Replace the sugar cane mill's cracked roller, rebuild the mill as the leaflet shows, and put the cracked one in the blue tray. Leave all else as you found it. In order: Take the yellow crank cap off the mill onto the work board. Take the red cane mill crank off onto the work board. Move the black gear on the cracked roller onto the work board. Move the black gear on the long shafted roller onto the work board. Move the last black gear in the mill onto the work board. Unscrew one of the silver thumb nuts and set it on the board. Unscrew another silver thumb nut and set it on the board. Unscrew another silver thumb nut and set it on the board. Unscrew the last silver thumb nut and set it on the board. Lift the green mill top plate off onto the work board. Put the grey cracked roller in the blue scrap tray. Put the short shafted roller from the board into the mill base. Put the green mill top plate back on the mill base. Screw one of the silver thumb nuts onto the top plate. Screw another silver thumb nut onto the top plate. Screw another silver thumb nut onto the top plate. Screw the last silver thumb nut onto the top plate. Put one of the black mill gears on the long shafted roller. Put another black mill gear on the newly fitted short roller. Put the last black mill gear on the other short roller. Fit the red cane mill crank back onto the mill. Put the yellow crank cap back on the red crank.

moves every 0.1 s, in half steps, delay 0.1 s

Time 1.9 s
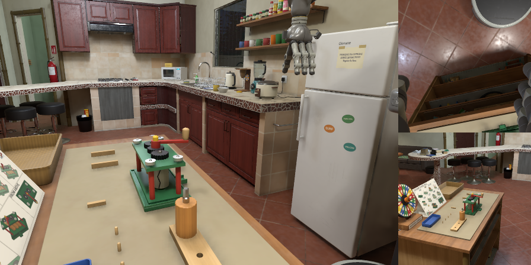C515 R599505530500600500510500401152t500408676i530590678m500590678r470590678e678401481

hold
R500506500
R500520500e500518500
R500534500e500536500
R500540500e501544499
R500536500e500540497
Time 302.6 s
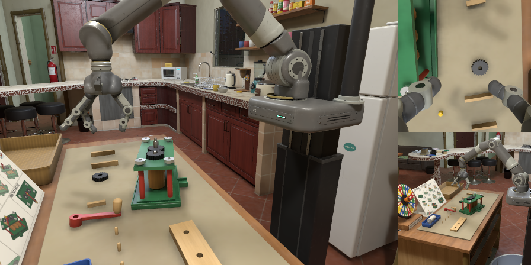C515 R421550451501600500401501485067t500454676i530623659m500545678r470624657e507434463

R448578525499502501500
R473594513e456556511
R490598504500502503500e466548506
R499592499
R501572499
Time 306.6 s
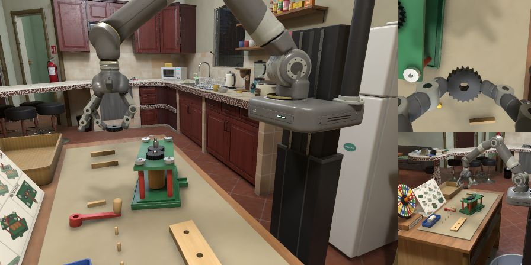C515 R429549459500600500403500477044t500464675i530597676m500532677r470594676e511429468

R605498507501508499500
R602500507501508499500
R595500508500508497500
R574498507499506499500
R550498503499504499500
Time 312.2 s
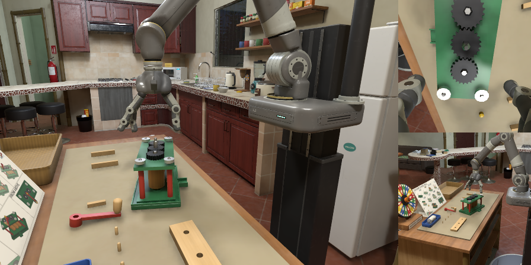C515 R461549456500600500401500487131t500422680i530601673m500576681r470599676e535414468

Rt500489497m500509498r500500499
Rt500494498r500504497
Rt500496498m500501499r500506496
R497500494500504500500t500507499i500490500m500492499r500493497
R491500483500508500500t500511499i500487500m500489499r500490497
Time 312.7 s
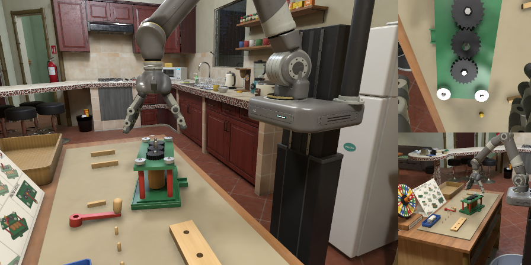C515 R461549456500600500401500487152t500408677i530591678m500590679r470589681e535414468

R484500468500514500500t500510499i500488500m500489499
R477498455500518500500t500509499i500488500m500489500r500496497
R471498447500522500500t500507499i500488500m500488500r500491499
R469500440500526500500t500507500i500488500m500488500r500489500
R466500434500528500500t500507500i500488500m500488500r500488500
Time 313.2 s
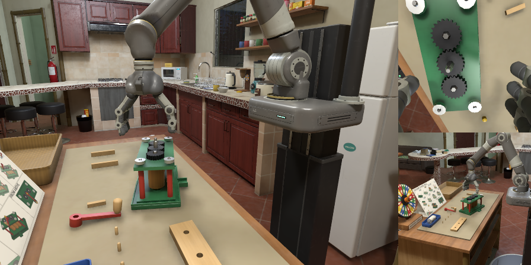C515 R456548445500600500400500504124t500423676i530570678m500570678r470573678e531417464

R466498434500528500500t500507500i500488500m500488500r500488500
R466498434499526501500t500508500i500488500m500488500r500488500
R466498434499526501500t500508500i500488500m500488500r500488500
R466498434499528501500t500509500i500488500m500488500r500488500
R465500436499528501500t500510500i500488500m500488500r500488500
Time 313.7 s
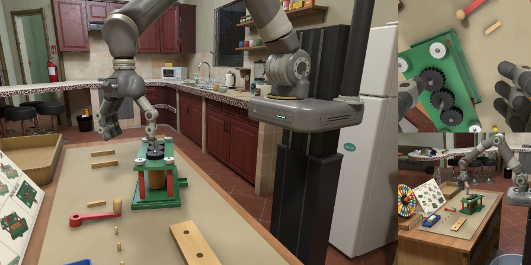C515 R446548427501600500405500530096t500433676i530552678m500553678r470555678e524423454

R465500436500526500500t500511500i500488500m500488500r500488500
R465498436500526500500t500511500i500488500m500488500r500488500
R466500434499528501500t500511500i500488500m500488500r500488500
R468506435500530503500t500510500i500488500m500488500r500488500
R468518438500532503500t500511500i500490500m500489500r500488500
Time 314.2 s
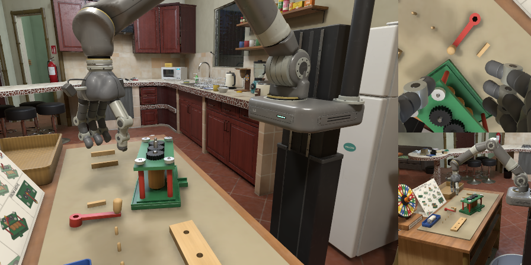C515 R437548408501600500416501555065t500447676i530535678m500535678r470538678e517431443

R471532444500536500500t500512500i500495500m500495500r500495500
R475548457500538500500t500512500i500497500m500496500r500495500e471546469
R483560469499536501500t500512500r500496500e474544475
R490568482499532501500t500513499
R497572492499530501500t500504499i500497500m500498500
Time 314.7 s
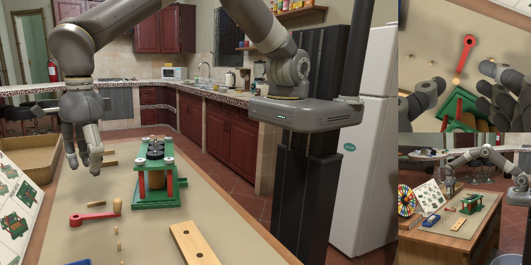C515 R430560396501600501439500579040t500463676i530527678m500527678r470528678e510444433

R500568497499526501500t500512496i500493498m500494498r500493498
R500560503499522501500t500502500i500499500m500499500r500499500
R500548503499518501500t500512497i500496498m500495498r500495498
R500534500500512503500t500500502i500503501m500503501r500503501
R500518500501508501500i500503501m500503501
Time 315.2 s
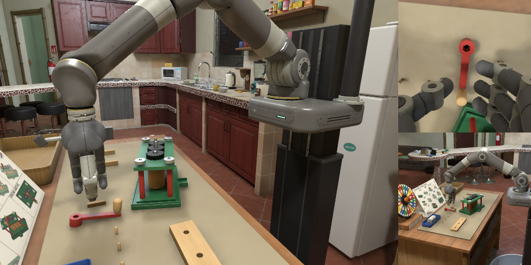C515 R430576396501600500458500591025t500474674i530523677m500523677r470523677e506453428

R500506500
hold
Rt500499500
hold
R503512500
R506534503
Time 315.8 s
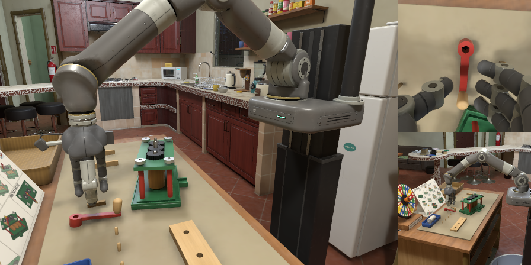C515 R430578396500600501460500592031t500471676i530526678m500526678r470526678e506454427

R510552504499502499500
R510558504
R507550504499502501500t500503500i500499500m500499500r500499500
R504540501t500507498i500496499m500496499r500496499
R501524499t500503499i500498499m500498499r500498499
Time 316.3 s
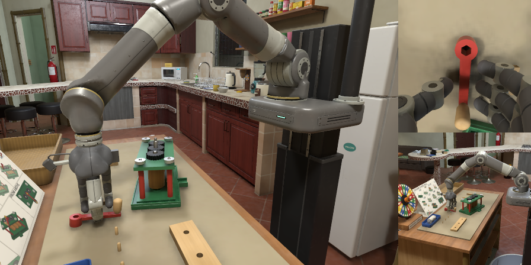C515 R432592396500600500461500592030t500472676i530526678m500526678r470526678e503460426

R500510500t500500501i500499500m500499500r500499500
Rt500498501
R501498501
Rt500505500i500496500m500496500r500496500
Rm500495500
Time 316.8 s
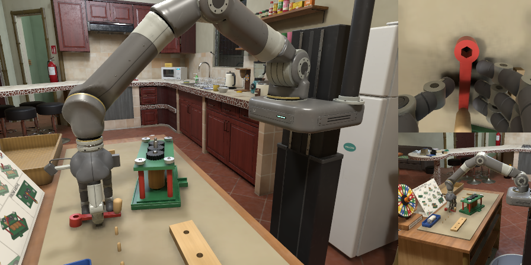C515 R432594396500600500461500592027t500474676i530524678m500524678r470524678e502461425

Rt500505500i500495500r500495500
Rt500505500i500496500m500495500r500496500
Rt500505500i500496500m500495500r500496500
Rt500505500i500496500m500495500r500495500
Rt500501500i500496500m500501500
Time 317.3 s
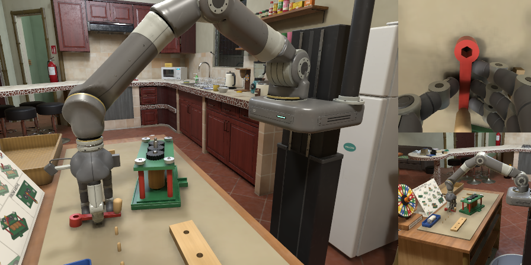C515 R432594396500600500461500592014t500481676i530518678m500518678r470518678e503461425

Rt500501500i500501500m500499500r500499500
Rt500507497i500498499m500496499r500498499
Rt500512495i500495498m500493498r500495498
Rt500516493i500493497m500492497r500493497
Rt500514494
Ri500493497m500492497r500492497
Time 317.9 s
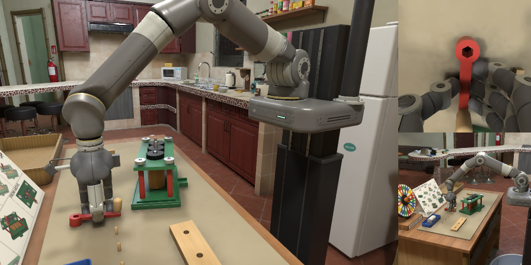C515 R432594396500600500461500592011t500483675i530517678m500517678r470517678e502461425

hold
Ri500493498
Rm500492497
hold
R500488500
R500468500
R500442500501502499500
R500416500501504499500
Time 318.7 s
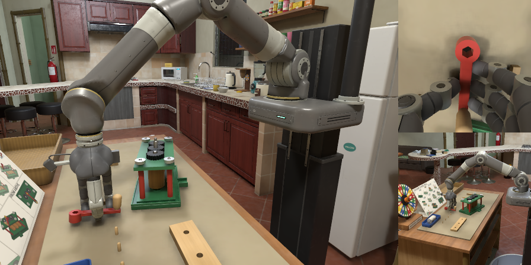C515 R432589396500600500462500592011t500483675i530517678m500517678r470517678e503459426

R499400499500506497500
R499396501501508496500
R501394504503508494500
R509394508503510494500
R523404522501510496500
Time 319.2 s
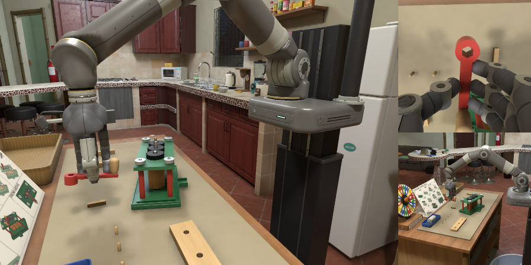C515 R432562397503600501468500595011t500483675i530517678m500517678r470517678e510447429

R543424542501510496500
R559448557503510494500
R572474567503508494500
R576492571503508494500
R578498572501508493500
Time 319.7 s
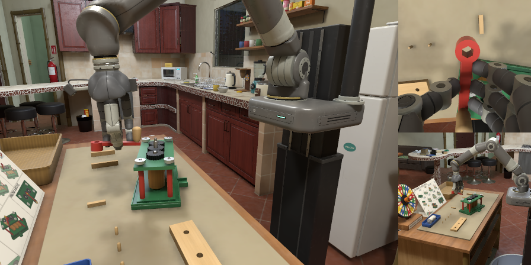C515 R447547411507600502476500597011t500483675i530517678m500517678r470517678e522431437

R579498571500508494500
R579498574501508496500
R578500572503508494500
R573500568503508494500
R562500557501506496500
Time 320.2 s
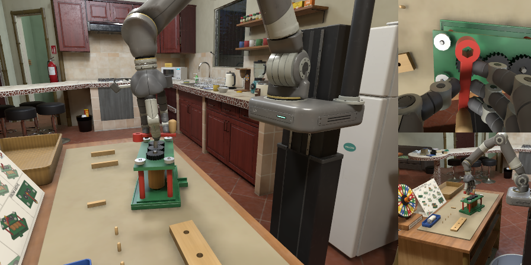C515 R469547430511599501484501599011t500483675i530517678m500517678r470517678e535418448

R546498542501504496500
R526500525
R510500510
hold
hold
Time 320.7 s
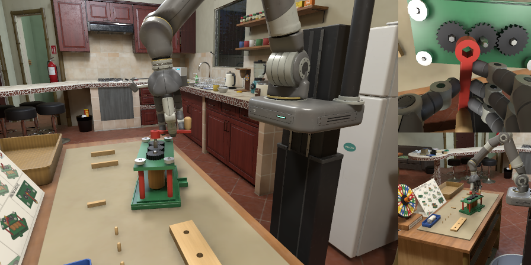C515 R477547438513599501487500599011t500483675i530517678m500517678r470517678e542414454

hold
R496500516504500501500
R493504530507500504500
R495510531506500503500
R498516523504500501500
R497520511
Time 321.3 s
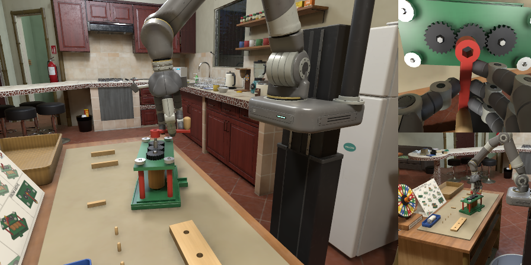C515 R476548443511599505487497599011t500483675i530517678m500517678r470517678e541414454

R500520503
R500518500
R500514500
R500508500
hold
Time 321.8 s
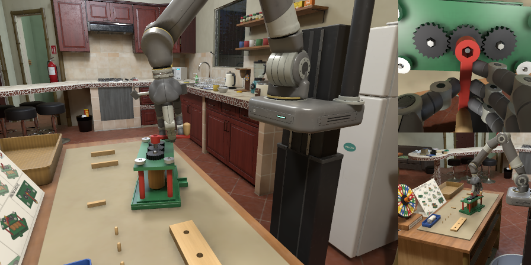C515 R476554444511599506487496599011t500483675i530517678m500517678r470517678e538416452

hold
R501508501
R500516500
R500518500t500512496i500492497
R499514501t500509497i500494498m500494498r500494498
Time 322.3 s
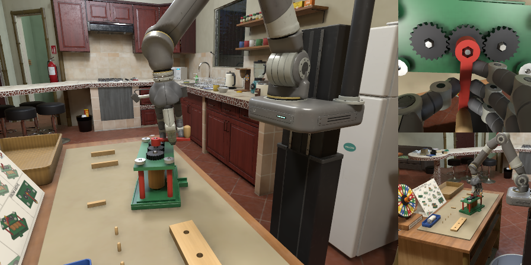C515 R476556445511599506487496599011t500483675i530517678m500517678r470517678e537417451

Rt500503499i500498499m500498499r500498499
R500502500500498500500t500499500i500501500m500501500r500501500
Rt500498499i500503500m500502500r500502500
Rt500497499i500504500m500503500r500504500
Rt500496500i500505500m500504500r500505500
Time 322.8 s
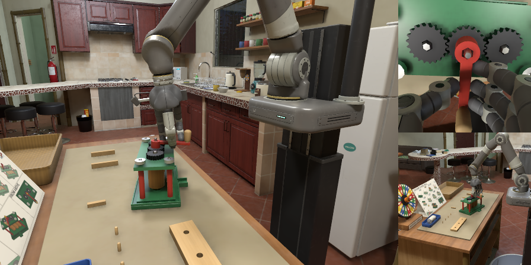C515 R476558445511599506486495599014t500481676i530518678m500518678r470518678e536418450

Rt500491500i500507500m500508500r500508500
hold
hold
hold
hold
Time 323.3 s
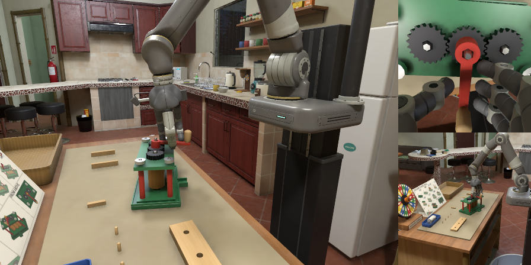C515 R476558445511599506486496599030t500472675i530526678m500526678r470526678e536418450

hold
R500496500
R500480500
R500462500
R501442501
R501432501
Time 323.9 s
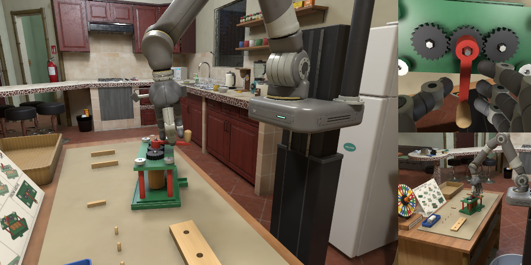C515 R476554444511599506486496599032t500471675i530526678m500527678r470526678e538416452

R500442500
R499460499
R499480499
hold
hold
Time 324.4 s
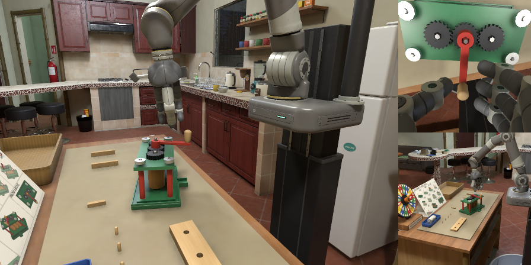C515 R476541444510599506486496599032t500471675i530526678m500527678r470526678e546412457

hold
hold
Rt500500501i500501501r500501500
Rt500491504i500515504m500509503r500513503
Rt500470507i500542504m500530505r500545504
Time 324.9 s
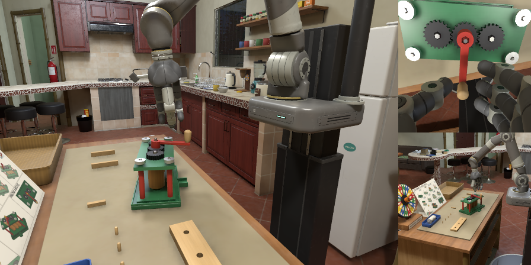C515 R476541445511599506486496599033t500471676i530527678m500527678r470527678e545412457

Rt500450504i500574493m500550503r500577492
Rt500445497i500579479m500553497r500581477
Ri500558475m500537494
Rt500477494i500529482m500519495
Rt500489496i500512490r500512491
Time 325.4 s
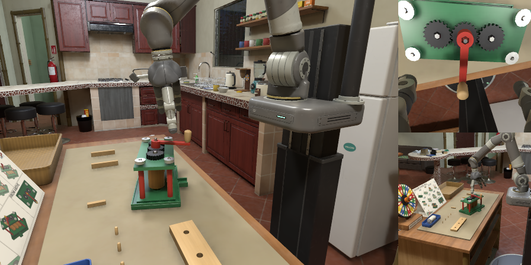C515 R476541445511599506486495599149t500414678i530616663m500586679r470617663e545412457

Rt500496498i500506496
R499500504t500503499m500496500r500503498
R492500514t500511500m500488500
R481500529500500503500t500511500
R468500547t500510499m500490499
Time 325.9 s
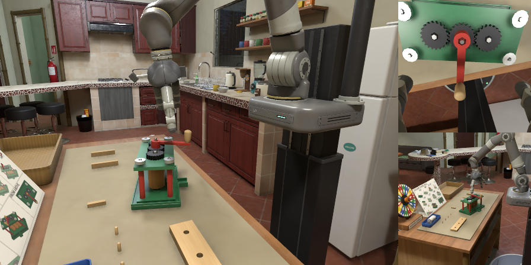C515 R475541447511599506486495599144t500415677i530625657m500582679r470625657e545412457

R460500561t500508499m500490499
R453500569500500503500t500507500m500489500
R450500572t500506500m500488500
R452498573501500504500t500507500m500488500
R455500573t500507500m500488500
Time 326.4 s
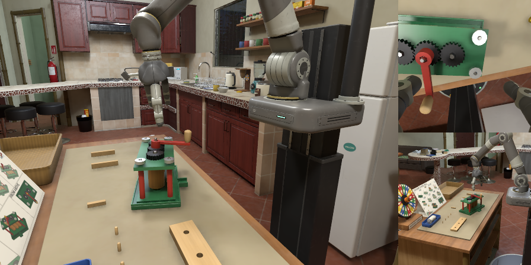C515 R463541464509599506486495599116t500426676i530625657m500566678r470625657e538414459

R452500573500500503500t500508500m500488500
R452500573500502503500t500508499m500488500
R452500573501500504500t500509500m500488498
R452500573501500504500t500509499m500488492e461516523
R452502573t500509500m500488487
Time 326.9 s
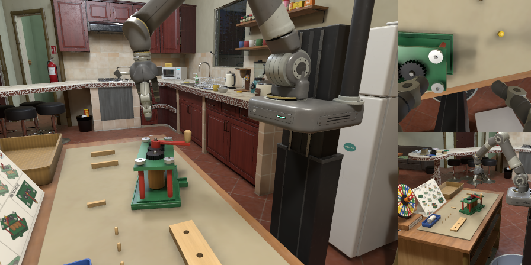C515 R450541484506600506486495599087t500437676i530625657m500548677r470625657e528419462

R452508573500500503500t500510500m500488485
R454520567501500504500t500510500m500489489
R459534563500500506500t500510497m500490494
R466552556500500506500t500512490m500492498
R474566544t500512486
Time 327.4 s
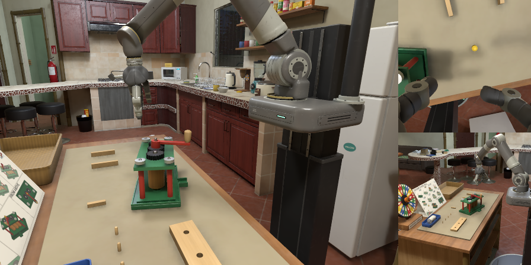C515 R437547503504600506486495599055t500451675i530625657m500529660r470625657e515426468

R483578529501500504500t500512485
R489582517t500511489
R495586511501500504500t500508494
R497586509500500506500t500506498
R499582507t500498504m500499500
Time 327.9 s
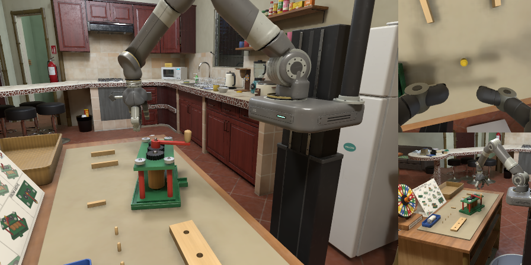C515 R433569510502600507486494599034t500468657i530625657m500526660r470625657e503437472

R499572507501502504500t500498502i500498502m500495498r500498502
R499554504t500503500i500500501m500500501r500500499
R500536500500500503500m500501501r500500499
R500516500r500501499
Rm500501500
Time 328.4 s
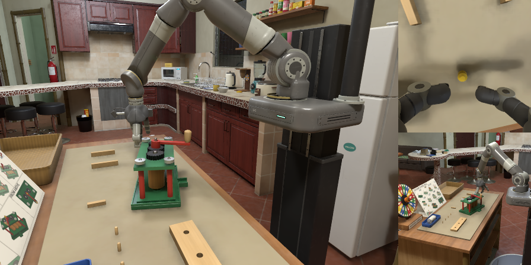C515 R433584511500600507487493599031t500470658i530624658m500525660r470624657e496445474

Ri500501499
Rt500501500
R500502500
R504518501i500502498
R506536503
R507544504
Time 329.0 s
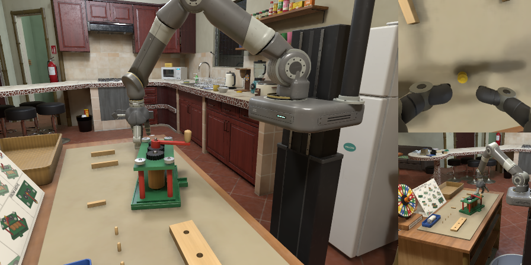C515 R433587511499600507487493599030t500472658i530623659m500525660r470625657e495446475

R506542503t500504500i500502498m500496500
R506534500t500505500m500495500
R503526500m500495500
R500514500t500504500m500495500
R500504500t500503500m500495500
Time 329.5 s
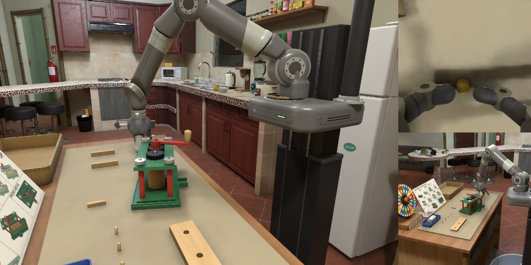C515 R434596512499600507487493599021t500476658i530622659m500520660r470625657e491452476

Rt500503500m500495500
Rt500503500m500495500
Rt500504500m500495500
Rt500504500m500495500
Rt500504500m500495500
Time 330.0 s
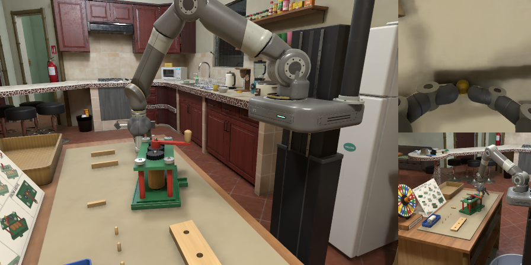C515 R434596512499600507487493599010t500480658i530622659m500514661r470625657e491452476

Rt500501499i500502498m500497498r500499501
Rt500502498i500499500m500494496r500495504
Rt500504496i500495504m500491494r500493506
R500496500t500506496i500493505m500490494r500493506
R500478500t500510494i500496503m500484490r500492506
